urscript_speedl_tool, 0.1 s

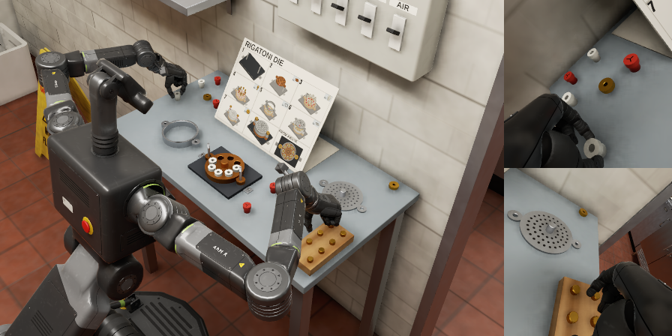R 190 1175 1074, 0 100 0, 91 0 41, 37, tips 15 11 124, 15 82 126, 6 44 74, -10 40 66, -22 39 60. L -273 1215 1761, 0 100 0, -82 0 -58, 11, tips 15 -25 124, 16 -59 125, 6 -44 72, -10 -40 64, -21 -40 58. Base. Camera 1245, 0 67 74, 100 0 0

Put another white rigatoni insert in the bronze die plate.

speedl(in_tool([0.000, 0.000, 0.000, 0.00, 0.00, 0.00]), a=5) # right
rq_move(156) # right
set_thumb([0.000, 0.000, 0.000]) # right
set_index([0.000, 0.000, 0.000]) # right
set_middle([0.000, 0.000, 0.000]) # right
set_ring([0.000, 0.000, 0.000]) # right
set_little([0.000, 0.000, 0.000]) # right
speedl(in_tool([0.021, 0.002, -0.048, 0.00, 0.00, 0.00]), a=5) # left
rq_move(255) # left
set_thumb([0.000, -0.025, -0.003]) # left
set_index([0.000, 0.000, 0.000]) # left
set_middle([0.000, -0.002, -0.021]) # left
set_ring([0.000, -0.005, -0.017]) # left
set_little([0.000, 0.000, 0.000]) # left
set_base([0.000, 0.000, 0.00])
